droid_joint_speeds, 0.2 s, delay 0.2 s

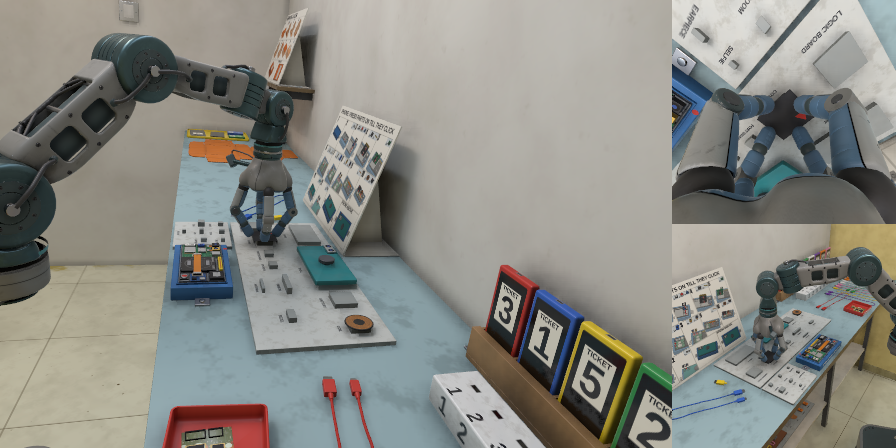R joints 38 -52 41 68 0 72 35, 658 14 40, 0 0 -100, 93 -36 0, 39, tips 0 -29 158, 30 0 158, 0 29 158, -29 0 158. Torso joints 429. Camera 178 -834 389, 60 74 -31, 80 -60 11

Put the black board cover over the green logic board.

[0.00, 0.00, 0.00, 0.00, 0.00, 0.00, 0.00, 0.82, 0.000, 0.005, 0.000, 0.000, 0.000, 0.000, 0.000, 0.016, 0.001, -0.020, 0.000, 0.000, 0.000]
